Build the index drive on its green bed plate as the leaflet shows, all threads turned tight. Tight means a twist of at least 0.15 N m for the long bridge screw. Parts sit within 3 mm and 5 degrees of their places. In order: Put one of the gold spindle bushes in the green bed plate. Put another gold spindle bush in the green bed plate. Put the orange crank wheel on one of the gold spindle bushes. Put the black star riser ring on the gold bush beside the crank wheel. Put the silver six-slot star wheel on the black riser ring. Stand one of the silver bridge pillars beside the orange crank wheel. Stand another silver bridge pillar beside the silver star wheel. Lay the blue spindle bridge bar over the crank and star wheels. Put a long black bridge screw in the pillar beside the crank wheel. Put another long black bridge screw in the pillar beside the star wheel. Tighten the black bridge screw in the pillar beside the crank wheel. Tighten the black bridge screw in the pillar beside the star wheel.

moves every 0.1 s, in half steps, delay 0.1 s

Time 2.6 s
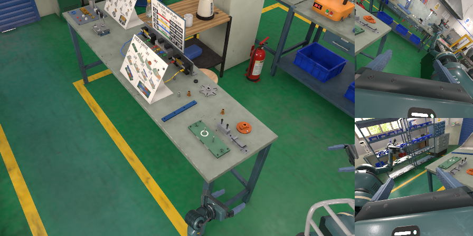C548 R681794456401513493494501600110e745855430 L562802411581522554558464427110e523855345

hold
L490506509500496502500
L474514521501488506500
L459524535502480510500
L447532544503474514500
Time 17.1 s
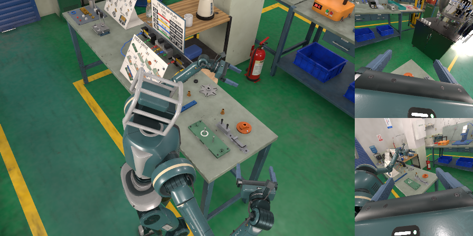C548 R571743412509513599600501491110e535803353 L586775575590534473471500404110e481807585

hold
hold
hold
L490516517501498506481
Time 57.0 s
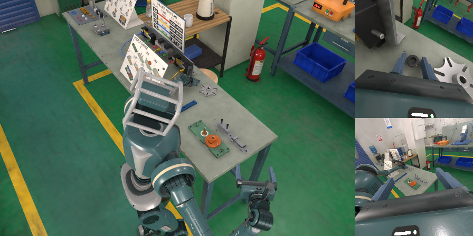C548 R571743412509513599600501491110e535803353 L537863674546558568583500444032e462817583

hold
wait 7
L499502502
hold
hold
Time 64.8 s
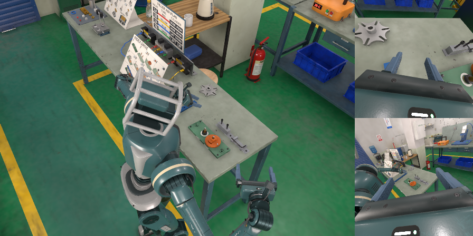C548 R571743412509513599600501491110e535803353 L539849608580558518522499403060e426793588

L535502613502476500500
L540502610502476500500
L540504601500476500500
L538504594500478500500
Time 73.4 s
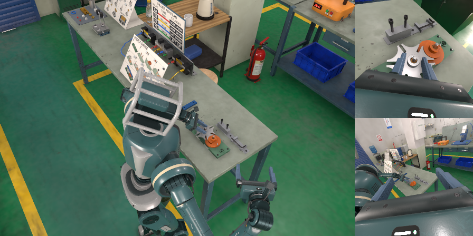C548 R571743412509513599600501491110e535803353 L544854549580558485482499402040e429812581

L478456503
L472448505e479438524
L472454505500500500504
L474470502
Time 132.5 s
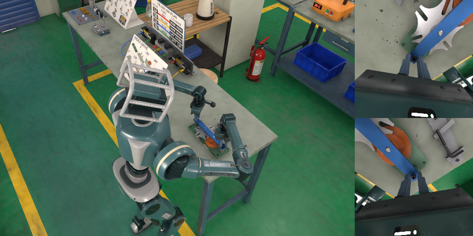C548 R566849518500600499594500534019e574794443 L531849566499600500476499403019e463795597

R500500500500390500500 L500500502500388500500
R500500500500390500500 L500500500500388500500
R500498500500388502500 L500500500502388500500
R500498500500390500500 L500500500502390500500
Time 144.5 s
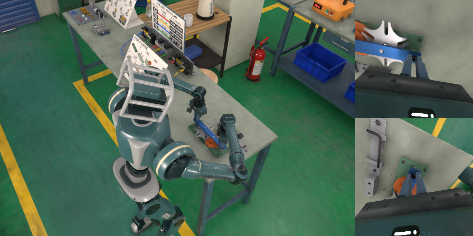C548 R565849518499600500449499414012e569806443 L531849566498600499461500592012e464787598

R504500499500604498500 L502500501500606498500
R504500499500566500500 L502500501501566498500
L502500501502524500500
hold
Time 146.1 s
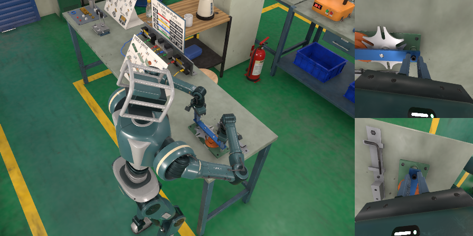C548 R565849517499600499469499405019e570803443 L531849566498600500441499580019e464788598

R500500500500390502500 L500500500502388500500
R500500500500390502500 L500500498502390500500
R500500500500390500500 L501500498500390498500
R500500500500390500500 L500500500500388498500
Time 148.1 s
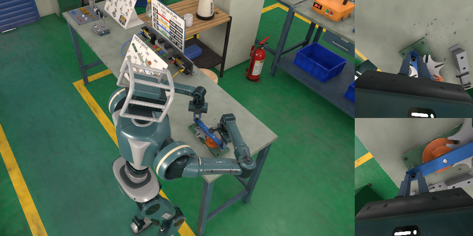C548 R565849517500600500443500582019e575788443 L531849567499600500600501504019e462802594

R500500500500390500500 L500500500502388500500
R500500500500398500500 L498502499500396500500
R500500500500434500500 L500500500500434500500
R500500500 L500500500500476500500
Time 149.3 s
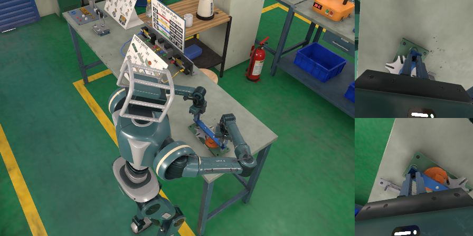C548 R565849518500600500402500522012e575786443 L531849566498600500571501571012e462805593

R502500500500606500500 L500500502500608500500
R500500500500610500500 L500500502500612500500
R500500500500610500500 L500500502500612500500
R500500500500610500500 L500500502500612500500
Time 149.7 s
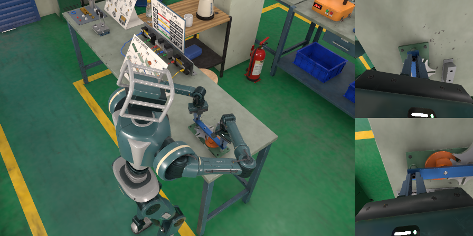C548 R565849517500600500445500584012e575789442 L531849566499600500600501501012e462801594

R500500500500610500500 L500500502498612500500
R500500500500610500500 L500500502498612500500
R500500502500610500500 L500500502500612500500
R500500502500610500500 L500500502500612500500
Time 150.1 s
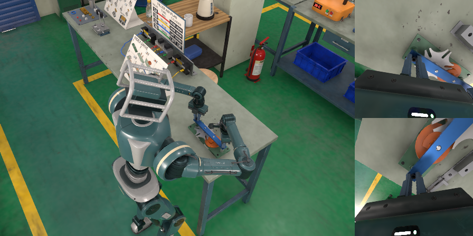C548 R565849517500600500523500597012e574791442 L531849566499600499569500427012e463798596

R500500502500610500500 L500500502500612500500
R500500502500610500500 L500500502500610500500
R500500502500610500500 L500500502500612500500
R501500504500610498500 L500500502500612500500
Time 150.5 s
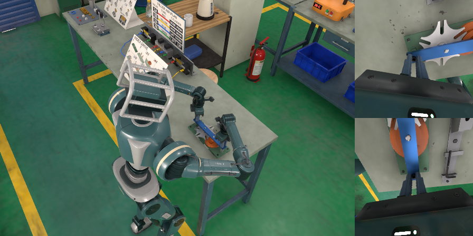C548 R565849517500600499586501550012e574794442 L531849566499600500494500400012e463795597

R501500504500612498500 L500500502498612500500
R501500504501612498500 L500500502498612500500
R503500503501610498500 L500498502500612500500
R503500503502610500500 L500498502500612500500
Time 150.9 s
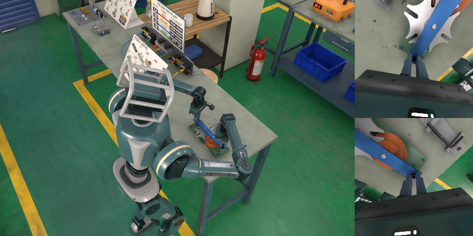C548 R565849517500600498596500471012e573797443 L531850566499600499422499437012e463792597

R503500503501610498500 L500498502500610500500
R503500503501610498500 L500498502500610500500
R505500503501610498500 L500498502500612502500
R504500501500610498500 L500498502500612502500
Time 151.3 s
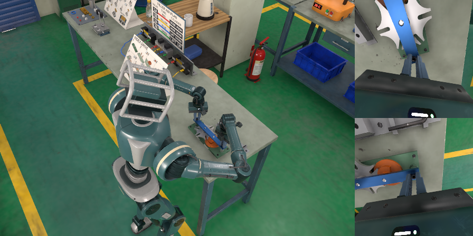C548 R565849517499600499546499411012e571801443 L531850566499600499401499514012e464790598

R504502501500610498500 L502498501500612500500
R504502501500612498500 L502498501500612500500
R504502501500612498500 L502498501500612500500
R504502501500610498500 L502498501500612500500
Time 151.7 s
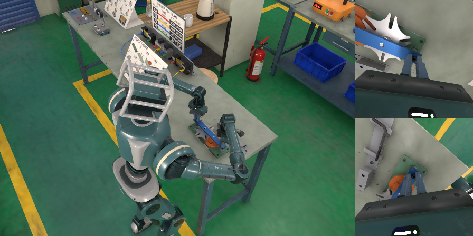C548 R565849518499600499466499406012e569805443 L531850566498600500443499582012e464787598

R504502499500610498500 L502498501500612500500
R504502499500604498500 L502498501500604500500
R504502499500566498500 L502498501500566500500
hold
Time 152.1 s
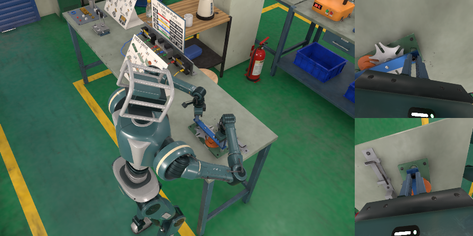C548 R565849518499600500411499455012e567809444 L531850566498600500516500599012e464786598

R504502499500504500500 L502498501500504500500
hold
hold
R504502499500498498510 L502498501500498500510
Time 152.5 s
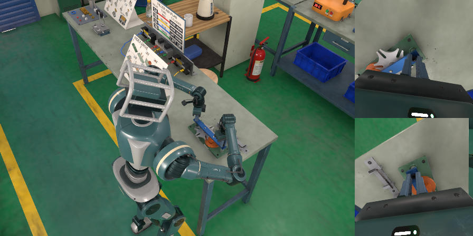C548 R565849518499600500409499459012e567809444 L531850566498600500521501598012e464786598

R504502499500498498507 L502498501500498500507
R500500500
R500498500500500500500
R500500500500492500500 L500500498500492500500
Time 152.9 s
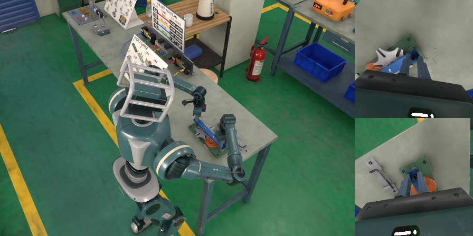C548 R565849518500600500409500458019e567809443 L531849567498600500520501598019e464786598

R500500500500454500500 L500502498500454500500
R500500500500414500500 L500502500502414500500
R500498500500394500500 L500500500502394500500
R500500500500390502500 L500498500500388500500
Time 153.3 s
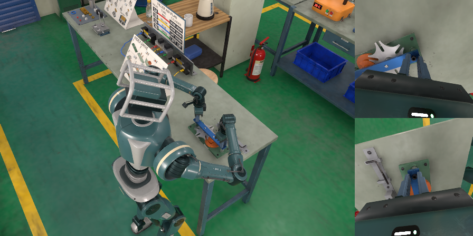C548 R565849518500600500434500425019e569806443 L531850566498600500478499598019e464787598

R500500500499390502500 L500500500500388500500
R500500500500390500500 L500500500502388500500
R498498500500390500500 L500500500502388500500e498502500
R500498500500390500500 L500500500500388500500
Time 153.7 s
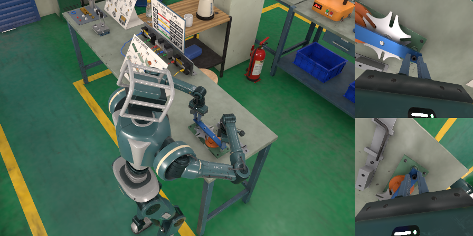C548 R565849518500600499509499400019e571801443 L531849566498600500413498550019e464789598

R500500500500390500500 L500500500500388498500
R500500500500390500500 L500500500502390500500
R500500500500390502500 L500500500502390500500
R500500500500390502500 L500500500502388500500
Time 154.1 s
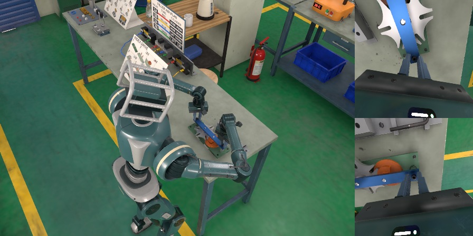C548 R565849518500600499579499438019e573798443 L531849566498600500404498471019e464791598

R500500500500390500500 L500500500500388500500
R500498500500390500500 L500500500500388500500
R500500500500390500500 L500500500502388500500
R500498500500390500500 L500500500502388500500
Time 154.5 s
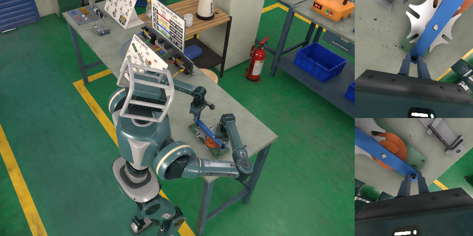C548 R565849517500600499599500515019e574794443 L531849567498600499457499410019e463793597

R500500500500390500500 L500500498502388500500
R500500500500390500500 L500500500502388500500
R500500500500390502500 L500498500501390498500
R500498500498390500500 L498500500500390500500
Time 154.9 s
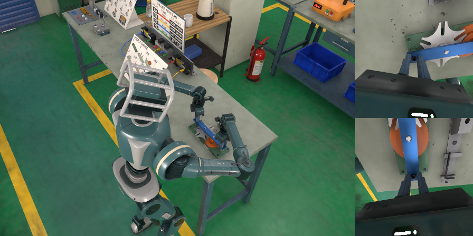C548 R565849518501600500558500582019e574791442 L531849566499600500537501407019e463797596

R500498502500390500500 L500500500500388500500
R500500502500390500500 L500502500502388500500
R500500500500390500500 L500500500502388500500
R500498500500390500500 L500500500502388500500
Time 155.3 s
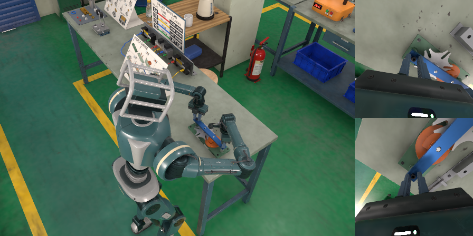C548 R566849518501600500480500598019e575789443 L531849566499600500593501463019e462800595

R500500500498390500500 L500500500500388500500
R500500500498390500500 L500500500500388500500
R500500500500390500500 L500500502502388500500
R500500500500396500500 L500500500502396500500
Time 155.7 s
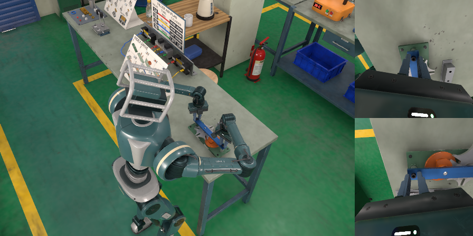C548 R565849518500600500415500553019e575787443 L531849567499600500590501543019e462804593

R500500500500434500500 L500500500500434500500
hold
L500500500
R500500500500500500481 L500500500500500500481
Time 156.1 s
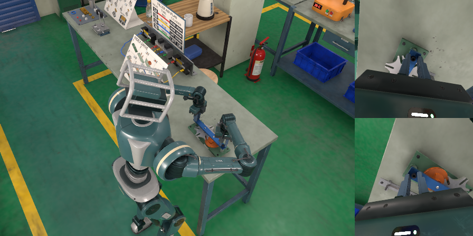C548 R565849518500600500401500517019e576786443 L531849567498600500566501575019e462806592

hold
L500500500
hold
R502500500500508500500 L500500502500508500500
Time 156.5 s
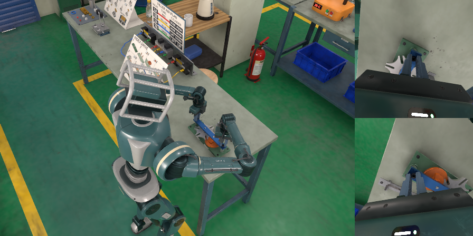C548 R565849518500600500401500516013e576786443 L531849566498600500566501575012e462806592

R502500500500542500500 L502500501500544500500
R502500500500580500500 L502500501500582500500
R500500500500600500500 L502500501500600500500
R500500500500604500500 L500500502500606500500
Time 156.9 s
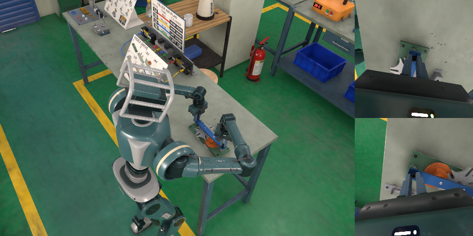C548 R565849518500600500415500553012e575787443 L531849566498600500590502543012e463803593

R500500500500604500500 L500500502500606500500
R500500500500604500500 L502500501500606500500
R500500500500604500500 L502498501498606500500
R500500500500604500500 L500498500498606500500
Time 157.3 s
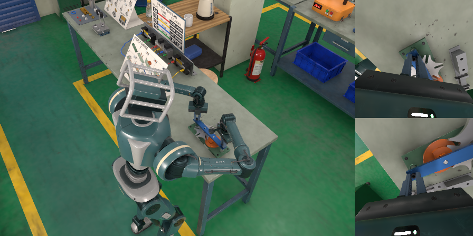C548 R566849517500600500476501597012e575789443 L531849566498600500595502468012e463800595

R498500500500604500500 L500498500500606498500
R499500502500602500500 L500498500500606498500
R499500502500602500500 L500498502498604500500
R500500502502604500500 L500498502499604502500
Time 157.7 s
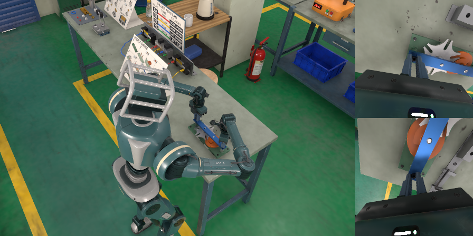C548 R566849517500600499550501587012e574792443 L531849566499600500545500410012e463796596

R500500502502604500500 L500498502500604500500
R501500504501604498500 L500498502500606500500
R501500504500604498500 L500498502500606500500
R501500504502604500500 L500498502500606500500
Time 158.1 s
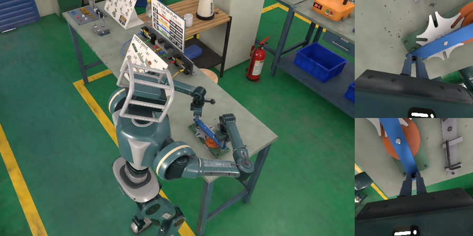C548 R565849517500600498596500528012e573795443 L531849566499600500469499405012e463794597

R501500504502604500500 L500498502500604500500
R503500503501602498500 L500498502498604500500
R503500503500604498500 L500498502498606500500
R503500503500604498500 L500498502500606500500
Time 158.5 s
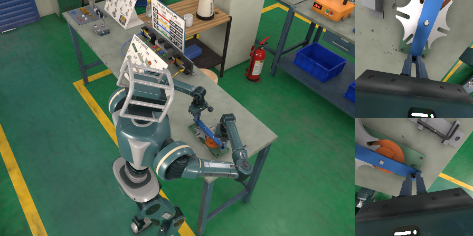C548 R565849517500600499589500455013e572798443 L531849566499600499412498453012e463791598

R502500501500604500500 L501498504500604500500
R500500500502604500500 L500498502500606500500
R500500500500604498500e496510499 L500500502500606500500
R500500500500604500500 L502500501500606500500
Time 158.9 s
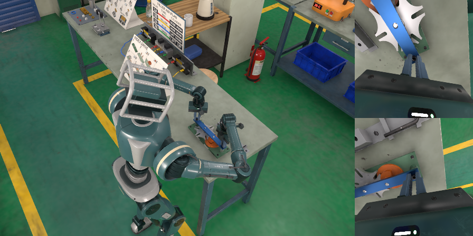C548 R566849518500600500533500405011e571801443 L531849566498600500404499528011e464789598

R500502500500604500500 L502500500500606500500
R498502500500598500500 L500500498500598500500
R498502500500562500500 L500500498498562500500
L500500500498524500500
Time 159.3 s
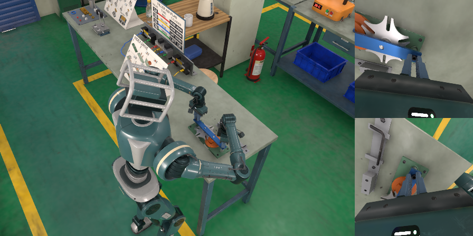C548 R565849517499600499463499407012e570804443 L531849566499600500447499585012e464787598

R500500502500504500500
hold
hold
R500500502500544500500 L500500500500544500500
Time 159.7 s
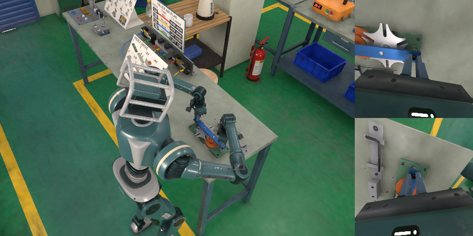C548 R565849517499600499459499409012e570804443 L531849566499600499451500587011e464787598

R500502502500582500500 L500500500500584500500
R500502502502564500500 L500500502500564500500
R500500502501526498500 L500500502500526500500
hold
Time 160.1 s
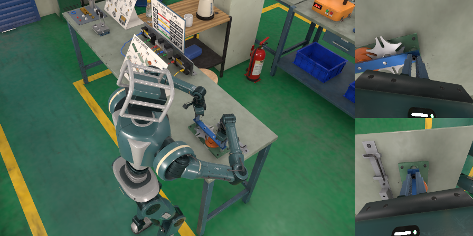C548 R565849517499600500427499432012e569806443 L531849566499600500488500599012e464786598

R502500501500502500500
hold
R502500501500506500500 L500500502500506500500
R502500501500536500500 L500500502500534500500
R502500501500562500500 L500500502500560500500
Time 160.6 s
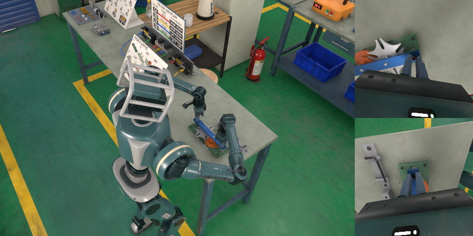C548 R565849517499600499424499435012e569806443 L531849566499600499494501600012e464786598

R502502501500548498500 L499500502502546501500
L499500502502518501500
L499500502500504500500
hold
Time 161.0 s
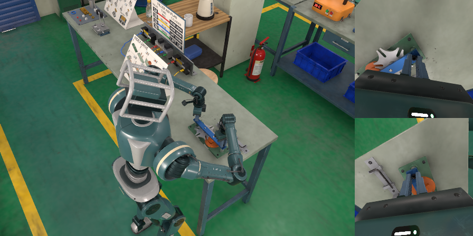C548 R565849517500600499409499458012e568808444 L531849566499600500520500598012e464786598

hold
R502500501502502500510 L500500502500500502510
R502500501502502500509 L500500502500500502509
R500502500500500500500
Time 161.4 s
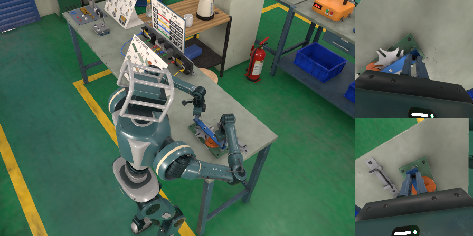C548 R565849518500600500409500459021e568808443 L531849567498600500520501598021e464786598

hold
R500496498 L500496498
R500478500 L500478500
R500456500 L500456500
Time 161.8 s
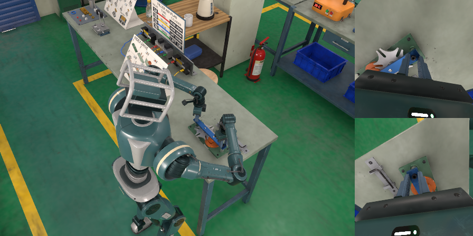C548 R565848517500600499409499458021e568807444 L531849566498600500520501598021e464785598

R498432500 L500432500
R498418500500500500503e523444509 L500418498
R499418502e528424505 L498420500500500500503
R500428500e525426500 L498430500500500500504
